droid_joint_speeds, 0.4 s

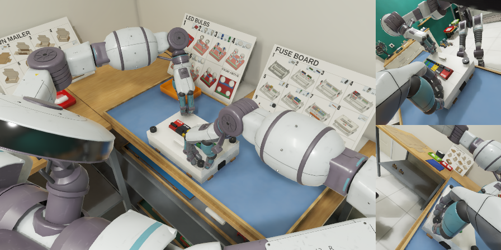R joints 140 60 -100 130 102 -50 -11, 556 -89 96, 1 0 -100, 21 98 0, 21, tips 21 36 153, 35 78 155, 9 76 154. L joints 134 31 -97 75 132 -89 -91, 781 90 97, 1 2 -100, 69 72 3, 20, tips 20 -36 153, 34 -78 154, 9 -77 153. Torso joints 274. Camera -44 -398 824, 66 38 -65, 46 -89 -6

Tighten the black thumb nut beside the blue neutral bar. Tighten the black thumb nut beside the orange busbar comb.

[-0.27, -0.29, 0.27, -0.44, 0.83, -0.71, -1.77, 0.70, 0.000, -0.014, 0.000, -0.003, 0.013, -0.001, 0.000, 0.018, 0.003, 0.19, 0.41, -0.22, 0.65, -0.37, 1.20, 1.71, 0.70, 0.002, 0.014, 0.000, 0.000, -0.013, 0.000, 0.000, -0.019, 0.002, 0.001]
